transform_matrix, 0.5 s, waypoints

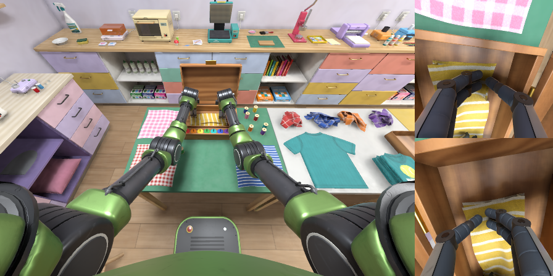R 781 -97 828, 3 0 -100, -100 5 -3, 5, tips 0 -11 146, 12 10 146, -12 11 146. L 795 90 829, 4 0 -100, 100 3 4, 5, tips 0 12 145, 12 -11 147, -12 -10 146. Base. Head 0 55. Camera 106 0 1533, 57 0 -82, 0 -100 0
right matrix: -0.052 -0.998 0.034 0.781 -0.999 0.052 -0.002 -0.097 0.000 -0.034 -0.999 0.828; gripper: 0.005; thumb: 0.000 -0.011 0.146; index: 0.012 0.010 0.146; middle: -0.012 0.011 0.146
left matrix: -0.031 0.999 0.043 0.795 1.000 0.031 0.000 0.090 -0.001 0.043 -0.999 0.829; gripper: 0.005; thumb: 0.000 0.012 0.145; index: 0.012 -0.011 0.147; middle: -0.012 -0.010 0.146
base: 0.000 0.000 0.000
head: -0.002 0.961

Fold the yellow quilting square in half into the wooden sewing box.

right matrix: -0.052 -0.998 0.031 0.779 -0.999 0.052 -0.001 -0.097 -0.001 -0.031 -1.000 0.838; gripper: 0.016; thumb: 0.000 -0.016 0.146; index: 0.012 0.018 0.148; middle: -0.012 0.015 0.146
left matrix: -0.034 0.999 0.034 0.794 0.999 0.034 0.000 0.092 -0.002 0.034 -0.999 0.842; gripper: 0.017; thumb: 0.000 0.020 0.146; index: 0.012 -0.015 0.147; middle: -0.012 -0.014 0.146
head: -0.002 0.960
